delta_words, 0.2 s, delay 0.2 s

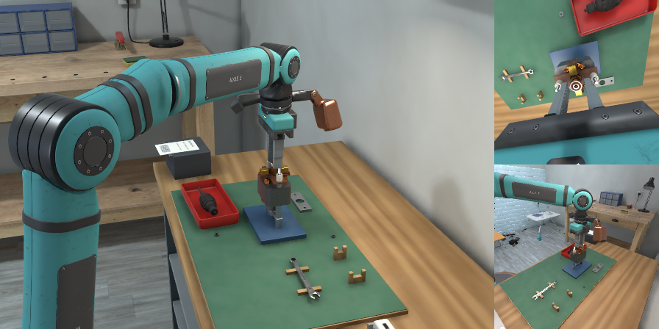R 60 543 1172, 0 100 0, -27 0 96, 30. Camera 728, 0 43 90, 100 1 0

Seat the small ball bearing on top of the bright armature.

R left 1 up 10 near 1 open 1
